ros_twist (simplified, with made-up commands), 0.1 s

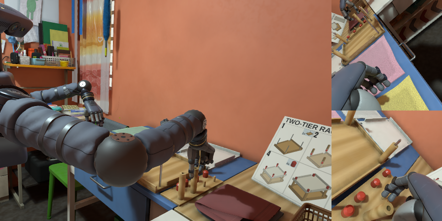R 569 -395 88, 1 0 -100, 94 35 1, 46, tips 15 16 124, 24 77 125, 7 78 126, -10 40 66, -21 39 60. L 488 245 103, 0 0 -100, -4 100 0, 50, tips 15 -15 124, 21 -79 125, 4 -79 125, -12 -80 122, -28 -82 109. Base. Camera -44 -883 432, 67 72 -18, 74 -67 7

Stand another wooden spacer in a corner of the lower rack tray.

right_twist: {linear: {x: -0.007, y: 0.006, z: -0.012}, angular: {x: 0.00, y: 0.00, z: 0.00}}
right_gripper: {position: 0.046}
right_thumb: {thumb_x: 0.000, thumb_y: 0.000, thumb_z: 0.000}
right_index: {index_x: 0.000, index_y: 0.000, index_z: 0.000}
right_middle: {middle_x: 0.000, middle_y: 0.000, middle_z: 0.000}
right_ring: {ring_x: 0.000, ring_y: 0.000, ring_z: 0.000}
right_little: {little_x: 0.000, little_y: 0.000, little_z: 0.000}
left_twist: {linear: {x: 0.000, y: 0.000, z: 0.000}, angular: {x: 0.00, y: 0.00, z: 0.00}}
left_gripper: {position: 0.050}
left_thumb: {thumb_x: 0.000, thumb_y: 0.000, thumb_z: 0.000}
left_index: {index_x: 0.000, index_y: 0.000, index_z: 0.000}
left_middle: {middle_x: 0.000, middle_y: 0.000, middle_z: 0.000}
left_ring: {ring_x: 0.000, ring_y: 0.000, ring_z: 0.000}
left_little: {little_x: 0.000, little_y: 0.000, little_z: 0.000}
cmd_vel: {linear: {x: 0.000, y: 0.000}, angular: {z: 0.00}}
